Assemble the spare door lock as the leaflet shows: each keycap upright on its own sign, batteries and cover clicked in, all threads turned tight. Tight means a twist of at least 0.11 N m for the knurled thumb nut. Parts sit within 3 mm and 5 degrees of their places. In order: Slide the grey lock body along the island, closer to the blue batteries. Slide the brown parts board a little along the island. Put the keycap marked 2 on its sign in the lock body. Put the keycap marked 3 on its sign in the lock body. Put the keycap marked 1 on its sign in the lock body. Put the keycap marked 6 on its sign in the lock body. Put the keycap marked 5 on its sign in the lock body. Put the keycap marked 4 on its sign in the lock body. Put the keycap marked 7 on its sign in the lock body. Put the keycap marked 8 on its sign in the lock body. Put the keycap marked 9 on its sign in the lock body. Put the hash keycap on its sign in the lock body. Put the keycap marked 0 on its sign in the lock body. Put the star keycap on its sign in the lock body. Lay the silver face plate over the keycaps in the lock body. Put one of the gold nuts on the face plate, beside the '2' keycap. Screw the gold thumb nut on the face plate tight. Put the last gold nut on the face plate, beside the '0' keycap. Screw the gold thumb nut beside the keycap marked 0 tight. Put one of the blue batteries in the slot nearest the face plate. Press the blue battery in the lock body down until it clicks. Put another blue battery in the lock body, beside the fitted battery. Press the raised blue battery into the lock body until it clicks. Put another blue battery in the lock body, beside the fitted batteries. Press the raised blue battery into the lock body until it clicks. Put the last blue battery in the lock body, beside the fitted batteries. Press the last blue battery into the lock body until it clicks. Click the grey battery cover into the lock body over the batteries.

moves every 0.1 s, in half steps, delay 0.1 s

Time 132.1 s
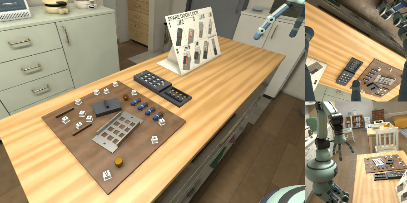C539 R601543381500600500430500429142t500418647i571541647m429541647e577452302

hold
R499502502
R485508506
R469516513
R444532524
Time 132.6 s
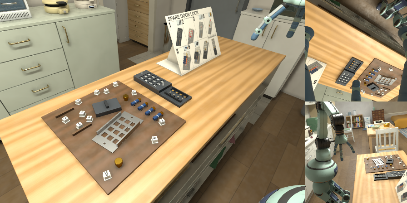C539 R598544382500600500430500429142t500418647i571541647m429541647e577453302

R421546536
R406552541
R400556542
R399556543
R399556543
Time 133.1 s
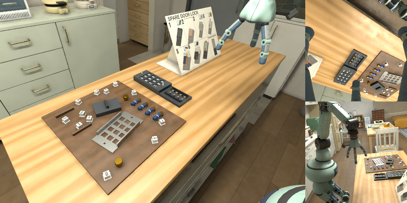C539 R575558392500600499430500429142t500418647i571541647m429541647e573457312

R399556543
R398556545
R398556545
R398558545
R399556543
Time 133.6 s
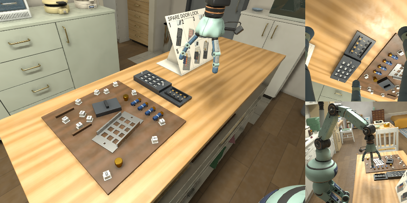C539 R547573404501600499430500429142t500418647i571541647m429541647e563467328

R399556543
R398558545
R400558545
R399558543
R403558542
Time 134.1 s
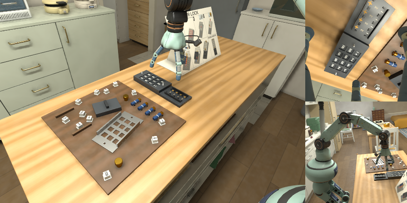C539 R519589415501600499430500429142t500418647i571541647m429541647e549486342

R418560536
R441560527
R469548516
R489532507
R497514503
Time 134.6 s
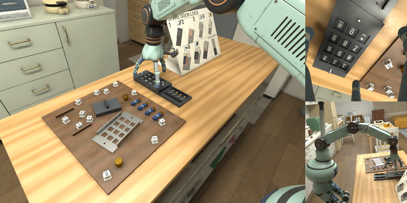C539 R503604422500600499430500429142t500418647i571541647m429541647e539508350

hold
hold
hold
R502500501
hold
R502500501
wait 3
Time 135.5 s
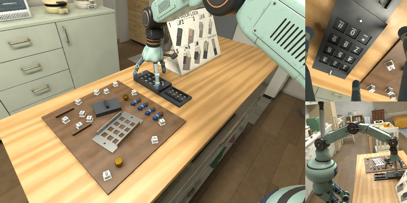C539 R503605423500600500430500429142t500418647i571541647m429541647e539509351

R504506501
R507514501
R504524501
R500532500
R500532500
R500526500
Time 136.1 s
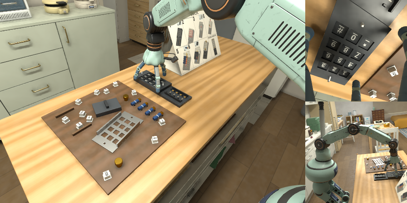C539 R504610423500600500430500429142t500418647i571541647m429541647e539511352

R500514500
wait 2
Rt500505500i496498500m504498500
hold
R500502500i496498500m504498500
Rt500503500i497498500m503498500
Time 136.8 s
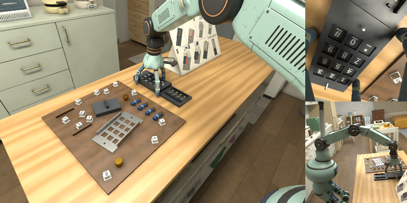C539 R504613423500600500430500429139t500423647i567539647m433539647e538513352

Rt500503500i496498500m504498500
Rt500503500
Rt500503500i497498500m503498500
Rt500503500i497498500m503498500
Rt500503500i497498500m503498500
Rt500503500i497498500m503498500
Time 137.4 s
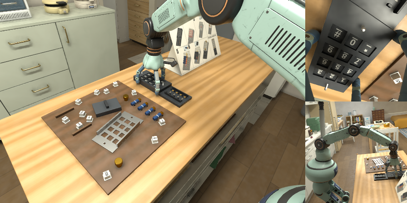C539 R504613423500600500430500429127t500428647i561536647m439536647e538513352

Rt500503500i497498500m503498500
Rt500498500i497498500m503498500
Ri497498500m503498500
Ri497498500m499501500
Ri497498500
Ri496498500
hold
Ri496497500m499500500
hold
Ri496497500
Rt500508501i494495501m506497501
Rt500520501i480487500m521488501
Rt500531500i466479496m535480498
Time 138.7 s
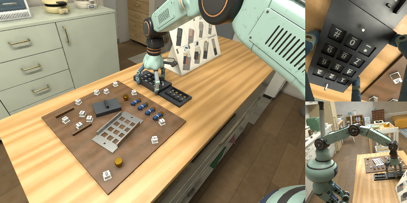C539 R504613423500600500430500429116t500430647i553533647m443533647e538513352

Rt500533499i464476493m534479496
Rt500536497i470474492m528477494
Rt500537497i479473493m518476495
Rt500535497i482472493m515475495
Rt500535498i483471493m514474495
hold
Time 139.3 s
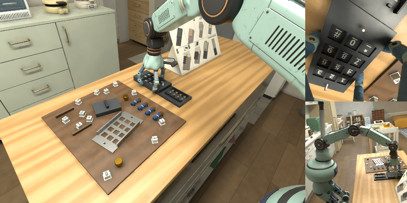C539 R504614423500600500430499429096t500432646i538531647m460531648e538513352

Ri484471494m512474496
Ri485471494
Ri486470494m511474496
Ri487470494m510473496
hold
Ri488469494m508473496
R502498501
R505498497i490469494m506473496
R512498489
R522498477t500537499i491469494m505472496
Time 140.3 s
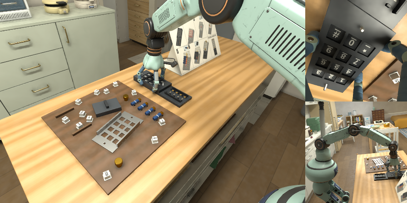C539 R504614422499600499430499429097t500430645i538530647m458529648e539513352

R535498461
R545498449i495469495m508475496
R550498440t500538500i480479493m528484494
R546498442
R539498449
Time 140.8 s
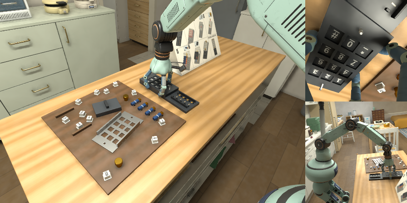C539 R512614412498600500430499428094t500428645i531531646m458526648e542501348

R529498462i486474494m516483496
R520498473500502497500i488472494m512482496
R514498483i489471494m511481496
hold
Ri491470494
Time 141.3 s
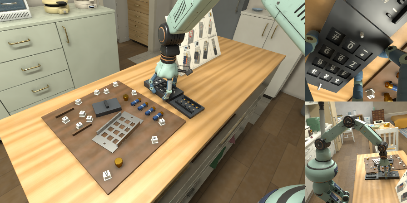C539 R517614407499600500430499428089t500429645i527532645m465526647e544494345

hold
R501500498500500500500i492469494m510481496
hold
Rm508481497
hold
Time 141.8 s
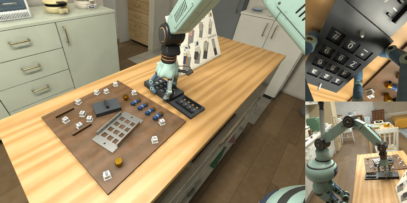C539 R517614407498600500430499428089t500429645i528532645m465526647e544494345

R500500500500500500500i493468494m507481497
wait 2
Ri493467494m505481498
Rt500536500i493469494m506483497
R503500497t500517502i494487498m504494499
R505498494500500497500t500499500i500501500m499500500
R505498494499500494500t500498500i502501500m498501500
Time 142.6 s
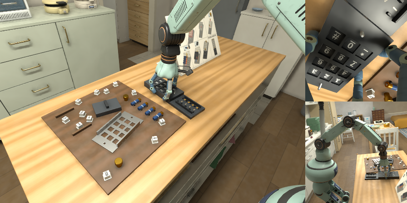C539 R517614407498600500430499429089t500429645i528532646m465526647e544494345

Rt500496499i505501500m496501500
R503498497t500492500i521505501m483507500
Rt500485499i537513499m468513498
R500500500t500494502i544513496m469513498
Rt500499502i529505498m480508498
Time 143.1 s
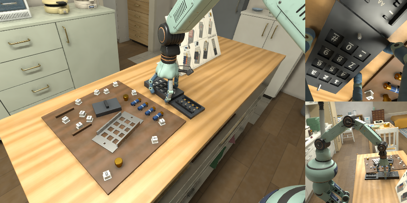C539 R518613406500600500430500429120t500418644i546539647m448533648e544494345

Rt500502502i511498500m493503500
Ri499495502
Rt500501500
Rt500502500i498498501m501499500
hold
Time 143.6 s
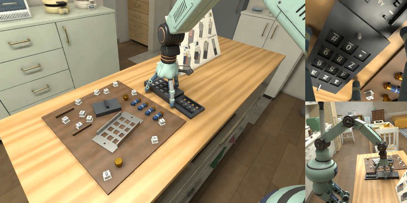C539 R518613406501600500430500429142t500416646i571542646m429542647e543494345

R498500499
hold
R498500499
hold
R498500499
R498494499
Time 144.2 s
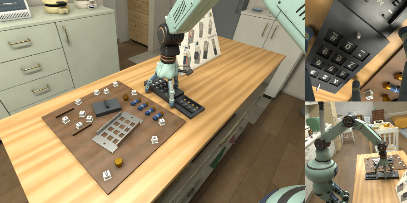C539 R517613405501600500430500429142t500418646i571541646m429541647e543494345

R500484500t500501500i499499500m501499500
R497464500502500501500t500513500i489494500m511494500
R491440498
R470436496502504504500t500511500i490494500m510494500
R439448496505510507500t500507500i491494500m509495500
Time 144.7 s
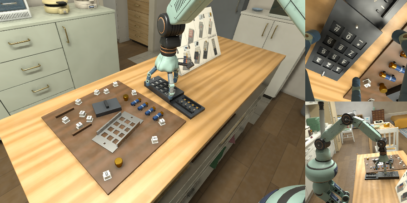C539 R515603405499600501430500429125t500429646i561536647m439535647e544489342

R410470493508514509500t500506500i490494500m510494500
R388488490510516513500t500505500i490494500m510494500
R377496489510518516500t500505500i490495500m509494500
R375500487510518516500t500507500i490494500m510494500
R377502489510516516500t500508500i490494500m510494500
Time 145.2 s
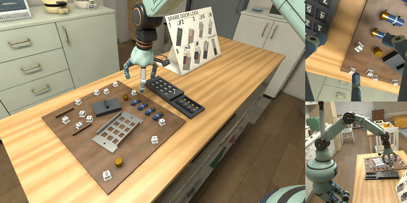C539 R487598403489599510420497440098t500438647i547528647m453527647e536488336

R377502489512516517500t500509500i490494500m510494500
R377502489510518519500t500509500i490494500m510494500
R377500489509518518500t500509500i489494500m511494500
R376500490509516520500t500509500i489494500m511494500
R376502490509516520500t500512500i489494500m511494500
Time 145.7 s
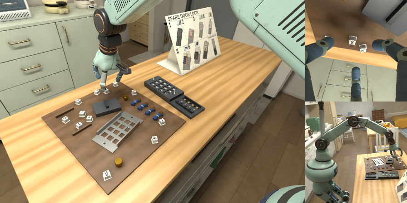C539 R452598400477595521412489453066t500452647i532519647m468518647e523497332

R383504491507516519500t500512500i489494500m511494500
R387508489507516519500t500512500i495497500m505497500
R413520492506512515500t500512500i495497500m505497500
R441538496504508511500t500512500i497498500m503498500
R472540500t500502499i495497498m505497498
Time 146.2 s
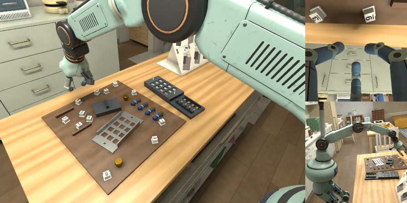C539 R424601397467589530409478465036t500470647i521512647m479512647e511514329

R490532502t500508497i486492494m514492494
R499520502502500501500t500504499i496497498m505498498
Rt500512497i490494495m511494495
Rt500501502i507504503m493504503
Rt500502500i499499500m501499500
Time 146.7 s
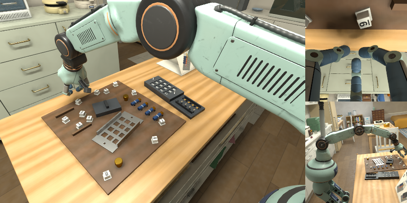C539 R421607397466589531409477465012t500482644i511506643m490506643e508522329

Rt500496502i508505504m491505504
R500502500i505503502
R500508500
R500516500
R500524500
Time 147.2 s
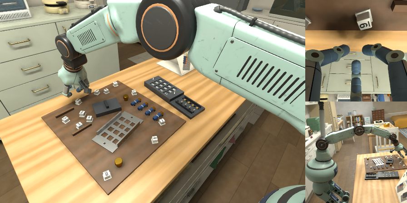C539 R421608397465588531409477465026t500479646i518510646m482511647e508522329

R500524500
R500516500
R500508500
R500504500
hold
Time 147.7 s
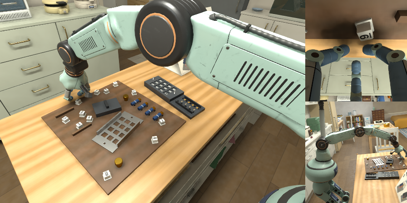C539 R421612397465589531409477465027t500478646i519511646m481511647e508525329

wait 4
R498500499
hold
hold
hold
R500502500
R500504500
R500508500
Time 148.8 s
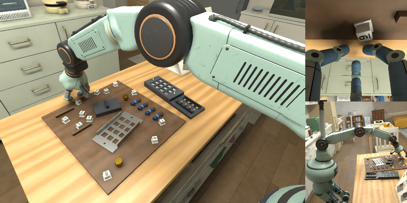C539 R421613397465588531409477465027t500478646i519511646m481511647e508525329

R500508500
R500508500
R500510500
R500500500
Rt500499501
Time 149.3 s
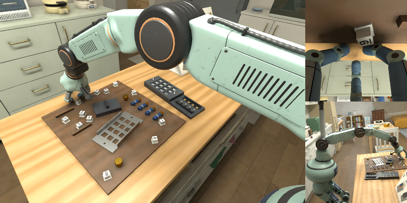C539 R421614397465588531409477465027t500479646i518511646m481511647e507527329

hold
hold
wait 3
R503500497
R508498494
R513498487498500499500
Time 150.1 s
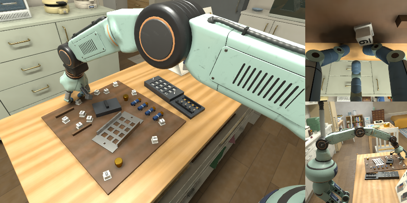C539 R421614397465588531409477465027t500479647i519511646m481511647e508526329

R520500483497500497500
R524500478495500496500
R528504476495500493500
R526504478497500495500
R524504478495500496500t500497501i502499501
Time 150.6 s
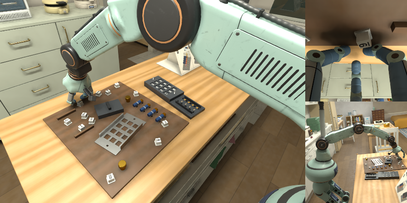C539 R426614393468590529409478466026t500480646i518512646m481511647e509517328

R518504481
R512504489497500497500t500496501i502498501
R507504495
Ri503498500
Rt500496501
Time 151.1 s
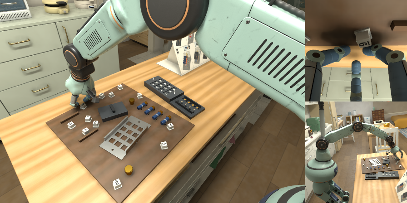C539 R430614389469591527408479466026t500480646i518511647m481511647e510513327

Rt500495501
hold
R501502498
R499496502t500495502i504499501
R500484503t500495502
R502466501i502500501
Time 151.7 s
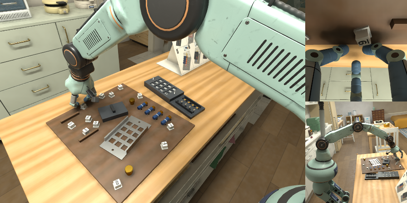C539 R430613389469591527408479466029t500476647i520510647m481511647e510513327

R503442500t500501500i499501500
R509432502497504497500t500503499i498501500
R531444513485516493500t500504499
R560466524473532488500
R590488536466546482500
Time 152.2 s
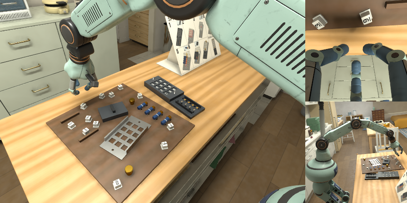C539 R435599391475594523405480475028t500478647i519511647m481511647e513505327

R608500543461556475500
R596518538466550475500
R572532529475538480500
R540534515487522487500
R515528504
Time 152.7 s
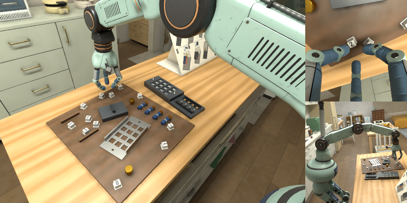C539 R459602400498600501402498520027t500478647i519511647m481511647e518515338

R503516500498502499500
hold
hold
hold
R500506500
R502514501
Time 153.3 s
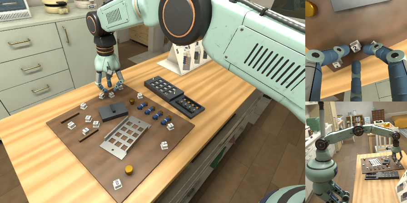C539 R459605400499600500402499522027t500478647i519511647m481511647e518519339

R500524503500498500500
R500530503
R500526503501498498500
R502516501
hold
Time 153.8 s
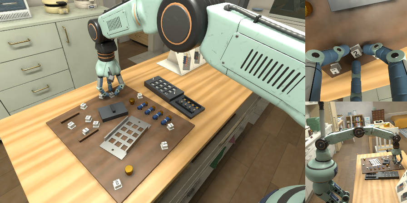C539 R460611400500600500402500521027t500478647i519511647m481511647e517523340

hold
hold
Rt500505500i495497500m505497500
hold
Rt500505500i495497500m505497500
Rt500505500i494497500m505497500
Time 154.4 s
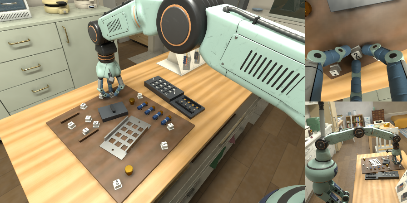C539 R460612400500600500402500520021t500482647i516509647m484509647e517524340

Rt500501500i494497500m501499500
Rt500503499i496498498m504498498
Rt500505497i493496495m508495495
Ri496498496m507496496
hold
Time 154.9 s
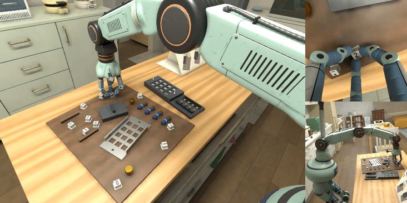C539 R460612400500600500402500520016t500484647i513507647m486508647e517524340

Rt500504498m505497497
hold
hold
R500484500
R500466500
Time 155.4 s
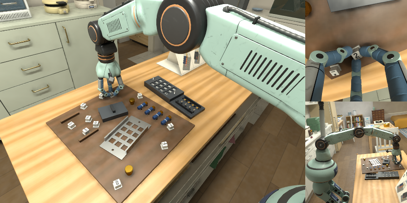C539 R460612400500600500402500520016t500484646i513507646m486508646e517524340

R504446501500508500500
R511436506500522500500
R525452513499548502500
R539474519499572502500
R545490521498586499500
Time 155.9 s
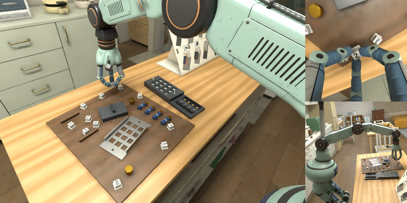C539 R463599402499600500408499539016t500484646i513507646m486508646e520515339

R548498524498594499500t500505498i495497498m506495497
R550500524500598500500i494497498m507494497
R552500525500598500500t500506497
R550500524500598500500i494497497
R550502524500598500500m507495496
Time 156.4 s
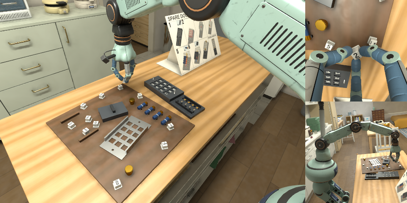C539 R476598408500600500473500596015t500484646i513507647m486508647e527509342

R549500525500598500500
R549498525500596500500
R550500524500596500500
R549500522500596500500
R548500524500596500500
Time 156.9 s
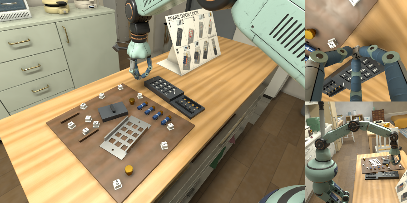C539 R490598415499600500561500579015t500484646i513507646m486508647e533505346

R549500525500598500500
R550500524501598498500
R550502524501596498500
R543512520500582500500
R534522518500566500500
